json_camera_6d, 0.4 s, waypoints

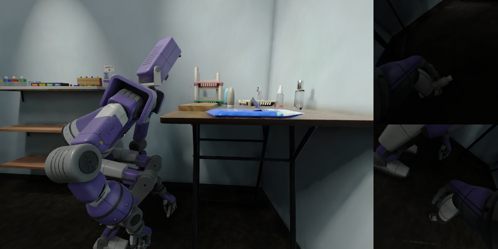R -200 523 683, -9 99 -8, 32 11 94, 24, tips 15 27 124, 24 67 125, 7 66 125, -10 40 66. L -123 607 1172, -7 99 9, -100 -7 3, 17, tips 15 -29 124, 24 -61 126, 7 -62 125, -10 -40 63. Base. Camera 806, 0 -99 -16
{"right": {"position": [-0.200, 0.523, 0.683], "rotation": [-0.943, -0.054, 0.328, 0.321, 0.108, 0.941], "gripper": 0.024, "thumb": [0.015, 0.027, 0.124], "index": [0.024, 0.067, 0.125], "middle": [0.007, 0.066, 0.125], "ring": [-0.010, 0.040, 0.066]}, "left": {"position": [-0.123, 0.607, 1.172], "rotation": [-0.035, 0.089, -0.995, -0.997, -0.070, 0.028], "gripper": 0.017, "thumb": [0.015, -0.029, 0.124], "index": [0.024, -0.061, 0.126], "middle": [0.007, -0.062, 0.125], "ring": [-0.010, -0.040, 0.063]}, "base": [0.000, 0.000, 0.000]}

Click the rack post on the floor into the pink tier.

{"right": {"position": [-0.200, 0.523, 0.683], "rotation": [-0.943, -0.054, 0.328, 0.321, 0.108, 0.941], "gripper": 0.024, "thumb": [0.015, 0.027, 0.124], "index": [0.024, 0.067, 0.125], "middle": [0.007, 0.066, 0.125], "ring": [-0.010, 0.040, 0.066]}, "left": {"position": [-0.123, 0.605, 1.172], "rotation": [-0.035, 0.089, -0.995, -0.997, -0.069, 0.028], "gripper": 0.003, "thumb": [0.017, -0.047, 0.119], "index": [0.023, -0.053, 0.123], "middle": [0.005, -0.053, 0.122], "ring": [-0.010, -0.041, 0.058]}, "base": [0.000, 0.000, 0.000]}
